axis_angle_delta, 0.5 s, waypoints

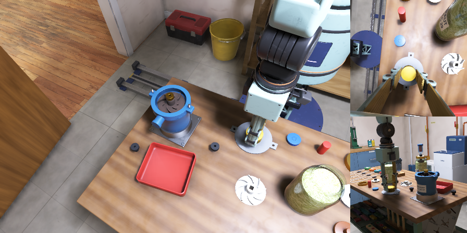R 558 -47 838, 0 0 -100, 100 0 0, 51. Camera 955 -18 1481, -43 -36 -83, -51 85 -11

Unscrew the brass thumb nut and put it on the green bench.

position: 0.0 0.0 -0.1; rotation: -0.47 -0.88 -0.04 0.1; gripper: 6.6
